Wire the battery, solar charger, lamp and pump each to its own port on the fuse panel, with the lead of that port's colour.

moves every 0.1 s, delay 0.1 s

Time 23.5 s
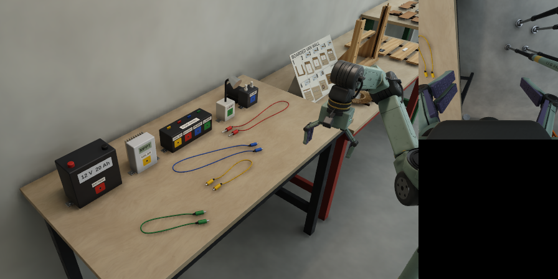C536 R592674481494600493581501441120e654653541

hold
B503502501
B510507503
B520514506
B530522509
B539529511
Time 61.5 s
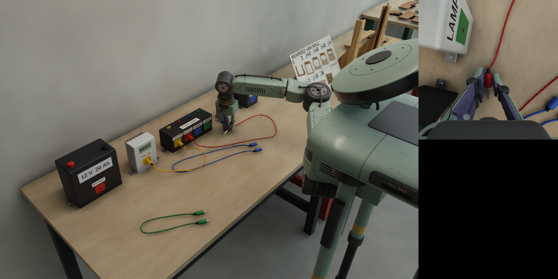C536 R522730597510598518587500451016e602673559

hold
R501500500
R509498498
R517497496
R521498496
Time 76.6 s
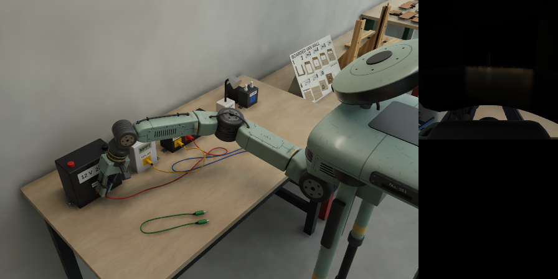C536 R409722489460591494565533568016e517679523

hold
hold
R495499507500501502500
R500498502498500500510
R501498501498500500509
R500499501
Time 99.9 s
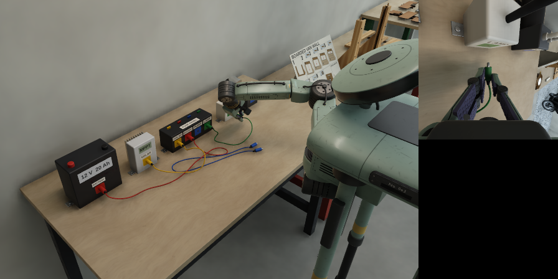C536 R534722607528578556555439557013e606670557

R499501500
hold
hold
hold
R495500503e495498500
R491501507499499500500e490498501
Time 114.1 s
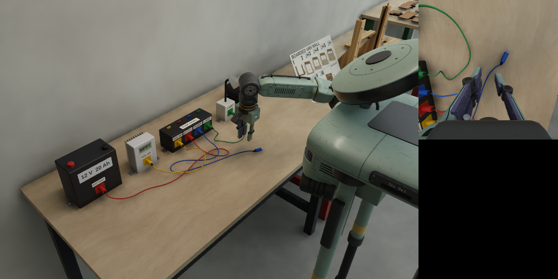C536 R539714557505599513568506427027e625668550

R520514497499525493500
R514513499500517497500
R507509500500509499500
R502506500
hold
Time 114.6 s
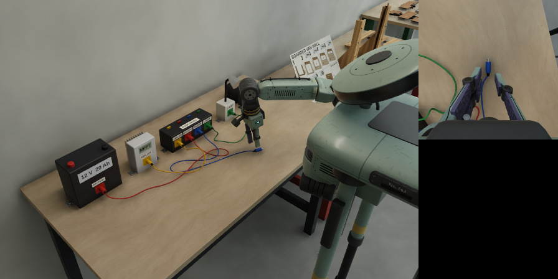C536 R547720556517598507539500408027e627665548

hold
hold
R502509501
R504517502
R504519502
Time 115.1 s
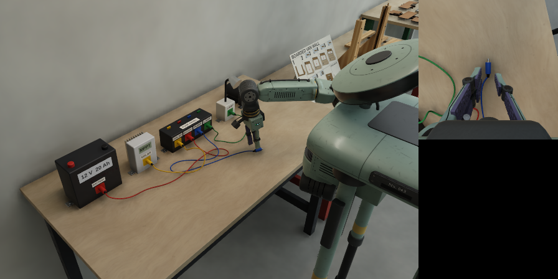C536 R547723556517598507540500408027e627666548

R503516501
R502512501
R501508501e501499499
Re500498499
hold
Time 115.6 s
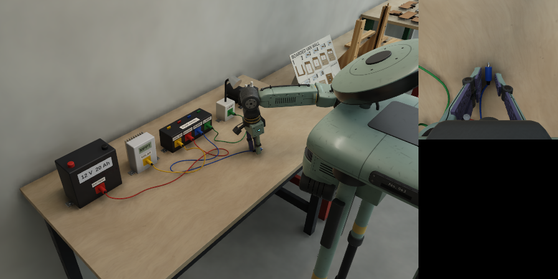C536 R548730557517598507540500408027e628669549

hold
R500500500500500500473
hold
hold
hold
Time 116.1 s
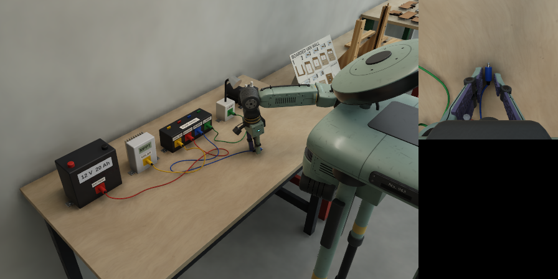C536 R548730557517598507540500408020e629669549

hold
hold
hold
hold
hold
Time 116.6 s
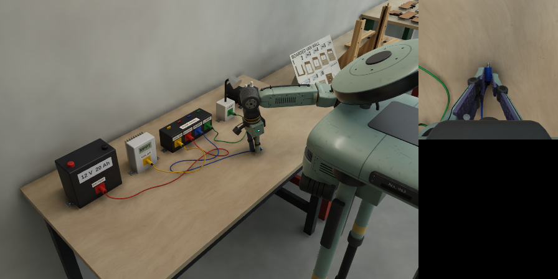C536 R548730557517598507540500408013e629669549

R500496500
R501490502500499500500
R503482510500496500500
R505476520501491500500
R508475532502482501500
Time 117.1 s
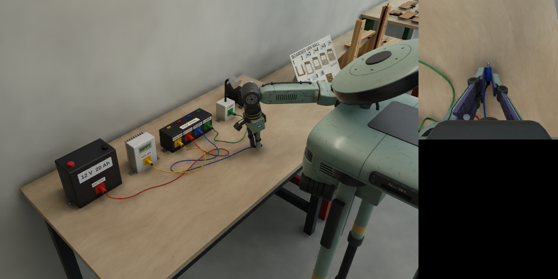C536 R549724560516598508544500410013e629668548

R511479540504474503500
R514483547510466506500e528514488
R515487549515460506500e536520484
R515491550517458502500e532522485
R514495554517457497500e524522489
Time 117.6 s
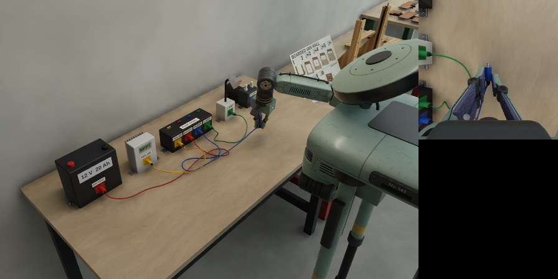C536 R556715582499596528585516450013e640673543

R513498555511459490500e507512498
R512499556505460483500e491500507
R511501558500460478500
R509503559497461476500
R507506557497463477500
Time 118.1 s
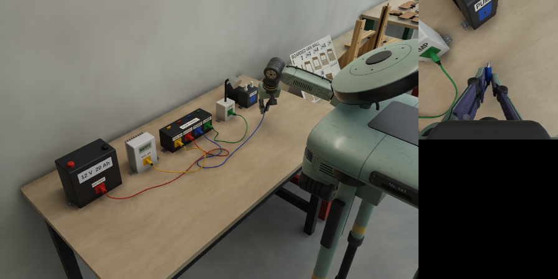C536 R563714612497594534597495523013e641678544

R505508555498465480500e464496519
R503512545499472486500e472501514
R500514536501479492500e481506510
R498513523501488496500
R497510512501495498500
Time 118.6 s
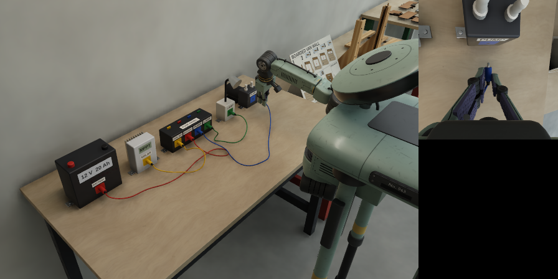C536 R565720637506595531569474567013e624678554

R497505505501498499500
hold
hold
hold
R496501503500499500500
R492501507
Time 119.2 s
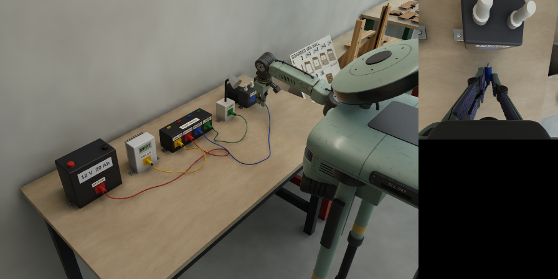C536 R564722639506594532567472569013e622679555

R490501509500499500500
R490500509500499500500
R492500507
R494500506
R494500507
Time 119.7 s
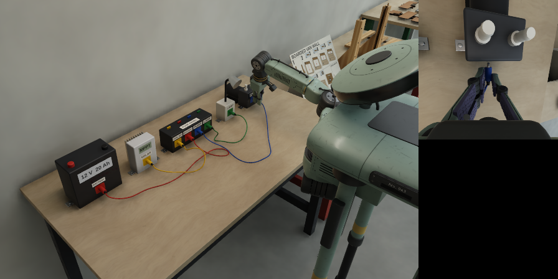C536 R559722643506595532566472570013e616680557

R493500507501500501500
R491500508502499502500
R490500509503499503500
R491500508503499503500
hold
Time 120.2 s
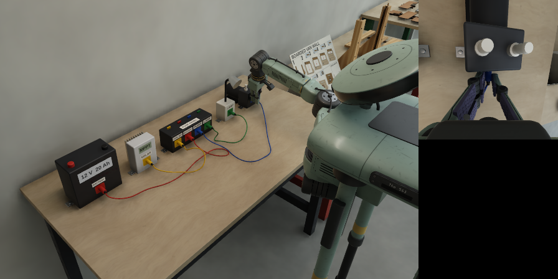C536 R557722645505595532566473570013e612681558

hold
R497500502502500501500e502496499
R501499499501500500500
R502499498500500499500
hold
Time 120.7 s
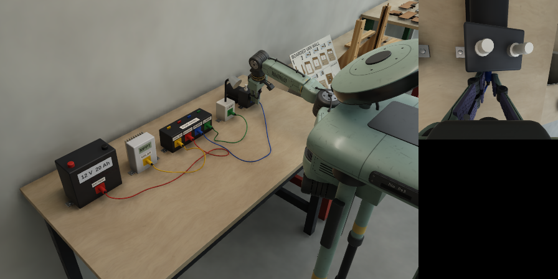C536 R557722645505595532566473570013e613680558

hold
R501499499500500500517
hold
hold
hold
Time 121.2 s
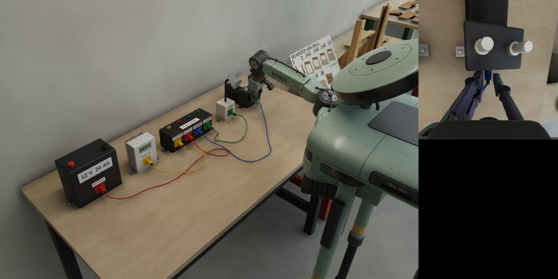C536 R558722645505594532566472570028e613680558

hold
hold
R500500499
R501496497
R504490493
R510481486
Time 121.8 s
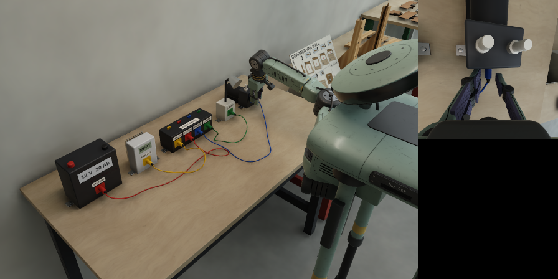C536 R558721644506595532565472570030e614679558

R517474480501501501540
R525469474503500503540e540484480
R531468470505500505540
R536468468505501505540
R536471469504501504533
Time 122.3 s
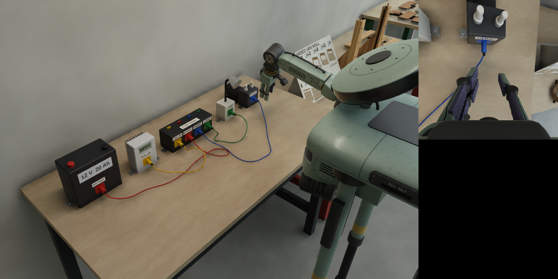C536 R570706631501592538567471568046e630673550

R533476472502501503500e536493472
R529481476501501502500e528493475
R521487483
R512492490500500500500
hold
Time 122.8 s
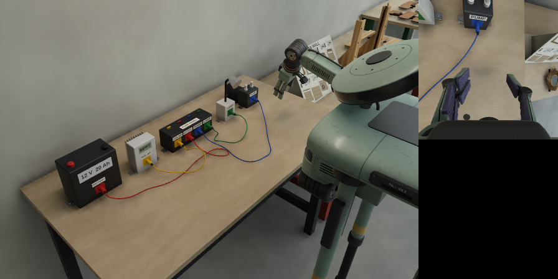C536 R585695619498591542569471566075e649670535

hold
R500500500
hold
hold
hold
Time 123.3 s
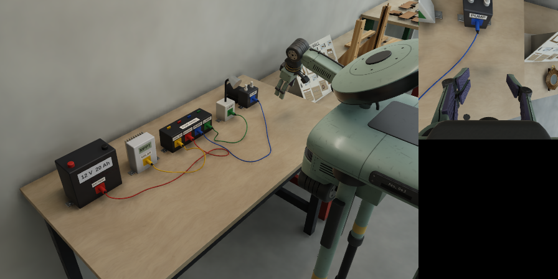C536 R585695618498591542569471566075e649670535

hold
hold
hold
hold
hold
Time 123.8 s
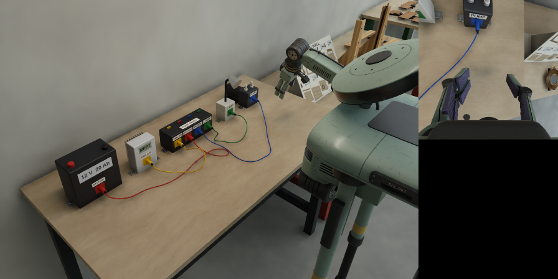C536 R585695618498591542569471566075e649670535

done
